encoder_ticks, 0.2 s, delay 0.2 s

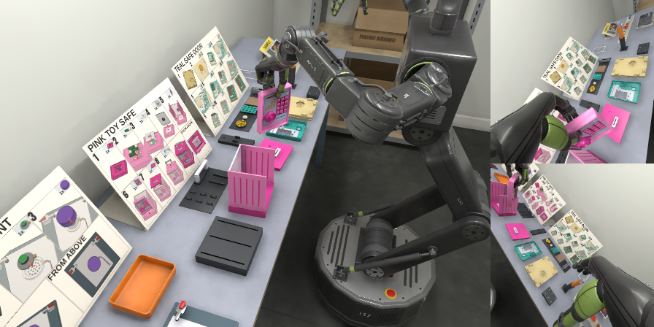R joints 79 86 -27 129 -71 96 -154, 301 -305 383, 1 0 -100, 92 39 1, 96, tips 15 -12 123, 21 106 124, 4 106 125, -13 107 122, -28 104 102. L joints 124 67 -104 116 101 -63 14, 440 222 309, 0 0 -100, -80 60 0, 18, tips 15 -31 125, 24 -63 125, 6 -63 125, -10 -41 59, -21 -41 53. Torso joints 416. Base. Camera 187 1210 880, 25 -73 -64, -95 -32 -1
2947,3031,1744,3517,1240,3135,291,96,15,-12,123,21,106,124,4,106,125,-13,107,122,-28,104,102,3453,2808,864,3368,3192,1329,2207,18,15,-31,125,24,-63,125,6,-63,125,-10,-41,59,-21,-41,53,416,0,0,2048

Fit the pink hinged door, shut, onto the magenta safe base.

2947,3030,1744,3517,1239,3136,291,96,15,-12,123,21,106,124,4,106,125,-13,107,122,-28,104,102,3540,2972,891,3473,3087,1143,2448,3,15,-38,123,23,-60,125,6,-60,124,-10,-41,58,-21,-41,53,416,0,0,2048
